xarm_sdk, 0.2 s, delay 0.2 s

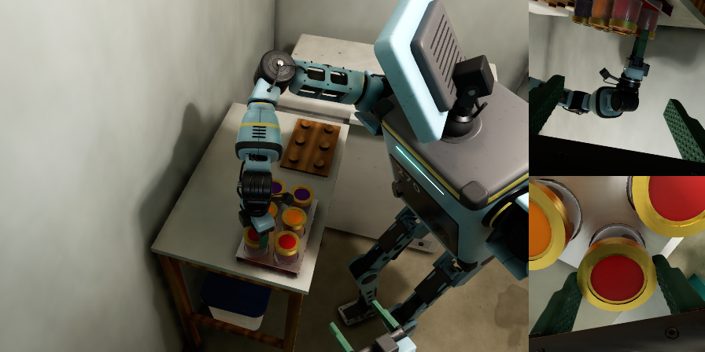R 514 -149 97, 1 -1 -100, -4 100 -1, 69. L 437 197 193, 2 -98 -20, 100 2 0, 100. Base. Camera 777 439 1054, -29 -60 -74, -90 43 1
right.set_servo_cartesian([513.7, -149.2, 96.9, -179.5, 0.6, -177.8])
right.set_gripper_position(532)
left.set_servo_cartesian([437.2, 197.2, 193.3, 180.0, 78.7, 91.2])
left.set_gripper_position(770)
base.move(0.0, 0.0, 0.0)

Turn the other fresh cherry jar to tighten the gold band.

right.set_servo_cartesian([513.3, -148.9, 96.7, -179.6, 0.7, -178.3])
right.set_gripper_position(617)
left.set_servo_cartesian([437.1, 197.4, 193.2, 179.9, 78.7, 91.1])
